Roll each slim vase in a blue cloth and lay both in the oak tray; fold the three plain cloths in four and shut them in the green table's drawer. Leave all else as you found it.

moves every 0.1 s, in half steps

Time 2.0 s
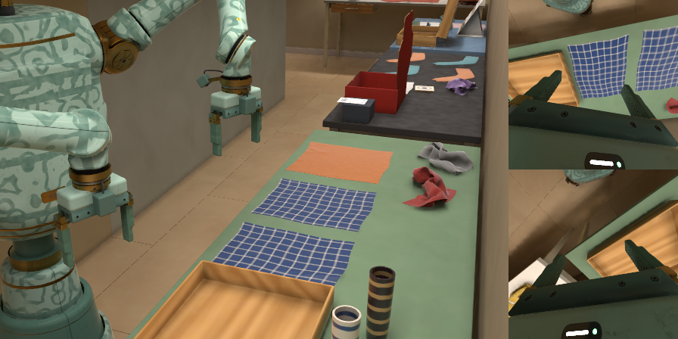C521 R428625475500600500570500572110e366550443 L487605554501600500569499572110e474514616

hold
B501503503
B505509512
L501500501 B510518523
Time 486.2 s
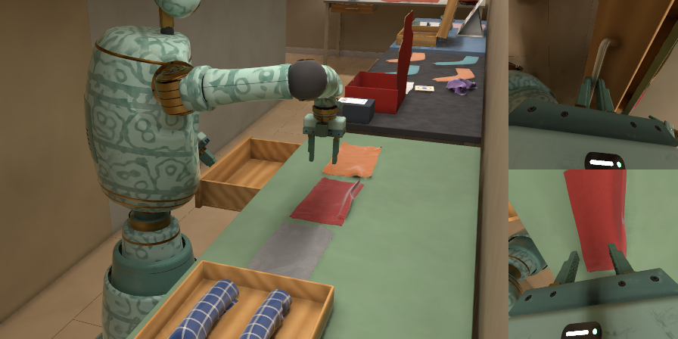C521 R545643632500600500594500467055e525569565 L462694747572564474560423478012e374605764

L472500506
L466500509
L466500509
L467500507
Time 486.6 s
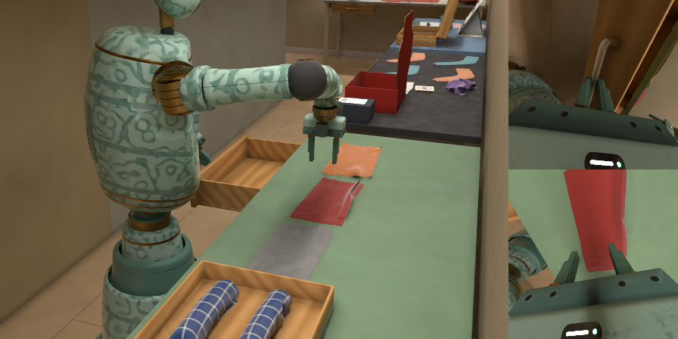C521 R545643632500600500594500467055e525569565 L457694749572564474560423478012e371603762

L472500506
L479500501
hold
hold
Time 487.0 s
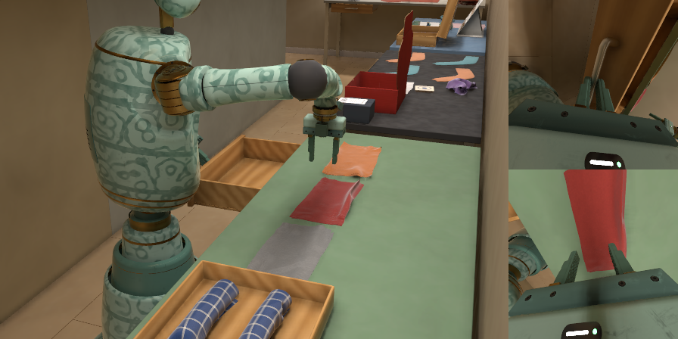C521 R545643632500600500594500467055e525569565 L455694750572564474560423478012e369603761

L483500500
L475500503
L469500506
L467500507
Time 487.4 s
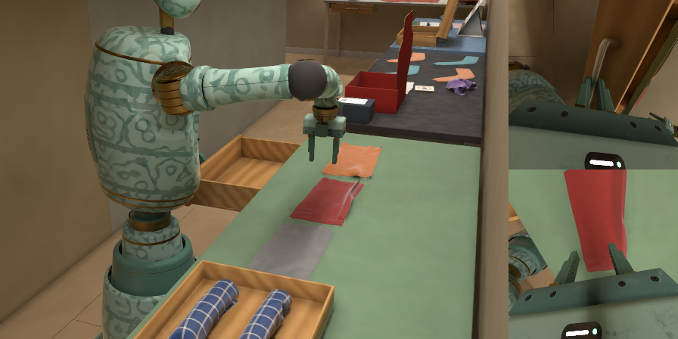C521 R545643632500600500594500467055e525569565 L452694751572564474560423478012e368602760

L470500504
L475500503
L480500500
hold
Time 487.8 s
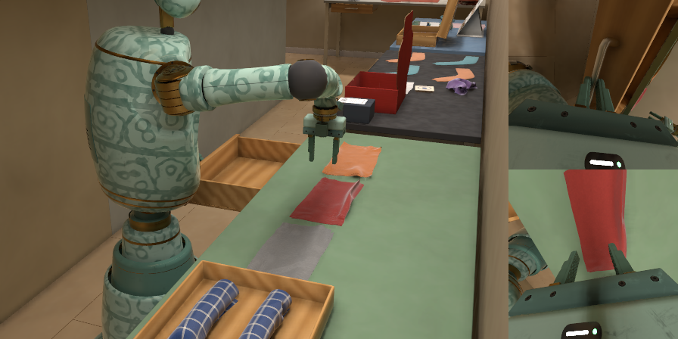C521 R545643632500600500594500467055e525569565 L449694752572564474560423478012e366601758

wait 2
L490500499499498501508
L492500497499498501510
L493500499500498503508
L500498500501500501508
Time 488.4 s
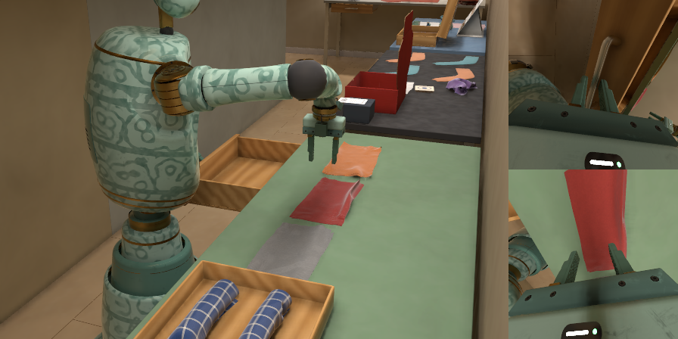C521 R545643632500600500594500467055e525569565 L448694751572564474561423478021e366601758

L504498501500500500500
L500496503500500500508
L489490506
L479484507e476494476
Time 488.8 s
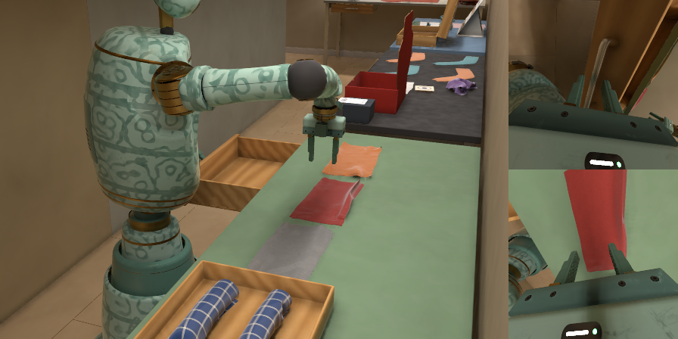C521 R545643632500600500594500467055e525569565 L448693752572565474561424478032e365599758

L477476509499500499500e453506445
L480468509499500499507e452514435
L492460509500500500500e460512441
L504450510501500501505e470508451
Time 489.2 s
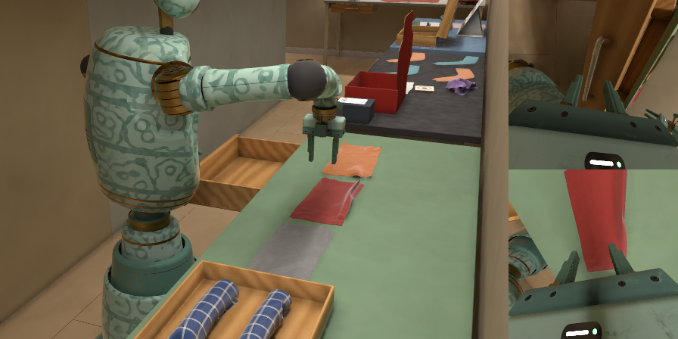C521 R545643632500600500594500467055e526570565 L444688754572564474560423479039e357601747

L513440513e476504459
L514436514500500500505e486504472
L518438510e489500480
L524438504500500500504e494500489
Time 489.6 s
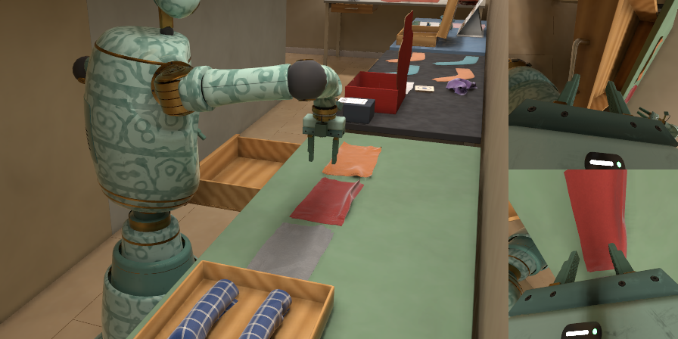C521 R545643632500600500594500467055e526570565 L447673757572565474561424478049e353601740

L531438500e497502494
L537440497499500499503e501514496
L535446496e506516500
L528458497e503518497
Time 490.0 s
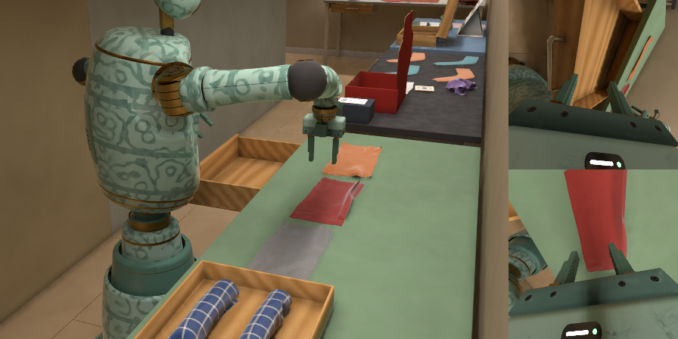C521 R545643632500600500594500467055e526570565 L454661756572565474561424479056e353603739

L517476497501500499500e503514497
hold
hold
hold
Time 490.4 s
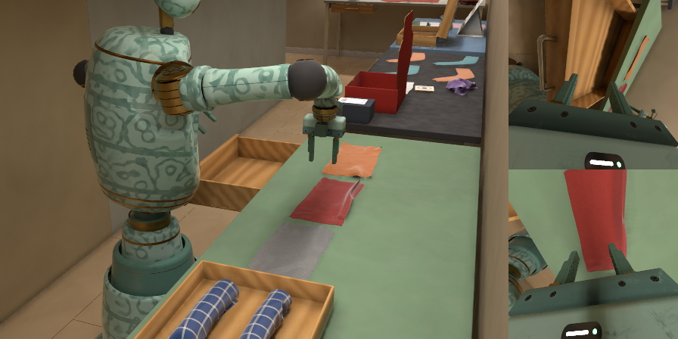C521 R545643632500600500594500467055e525569565 L457658756572564475561423479056e353604739

hold
L501498499499500499500
L510494496497500494500
L523490491496500490500e509512506
L538484487491498483500e511518508
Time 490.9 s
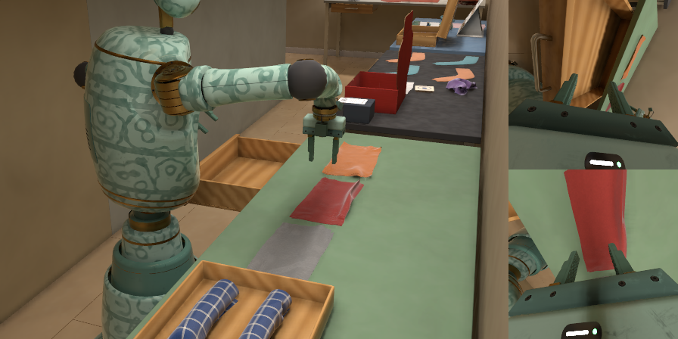C521 R545643632500600500594500467055e525569565 L459657755575561474558421480056e354606739

L549476484487496479500e513526507
L559468483486494475500e518534507
L568460480482494470500e523536511
L575454479477492466500e530542513
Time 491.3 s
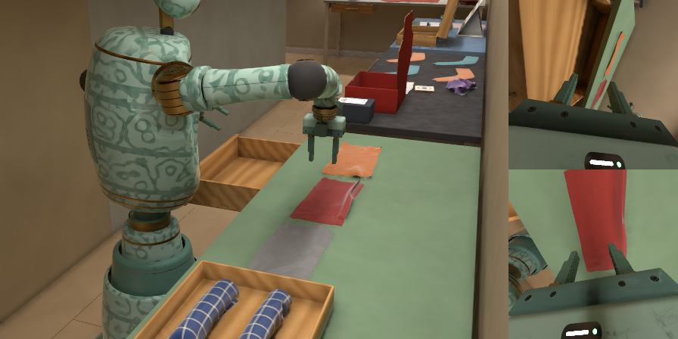C521 R545643632500600500594500467055e525569565 L471651751585543471543410491056e358612741

L579446480476492465500e535548513
L583438481472490463500e542552514
L586432484467488465500e551554517
L586430487465486465500e557552520
